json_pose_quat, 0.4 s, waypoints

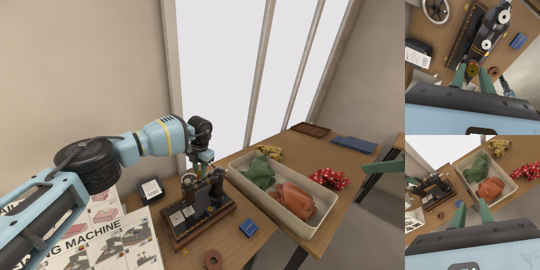R 376 -409 1249, 66 17 -73, 24 -97 -1, 30. L 556 22 1066, 0 1 -100, -62 -78 -1, 31. Base. Camera 115 2 1465, 89 2 -45, 2 -100 0
{"right": {"position": [0.376, -0.409, 1.249], "rotation": [0.049, -0.924, -0.112, -0.363], "gripper": 0.030}, "left": {"position": [0.556, 0.022, 1.066], "rotation": [0.005, -0.944, 0.328, 0.001], "gripper": 0.031}, "base": [0.000, 0.000, 0.000]}

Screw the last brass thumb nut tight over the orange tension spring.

{"left": {"rotation": [0.004, -0.995, -0.104, -0.002]}}
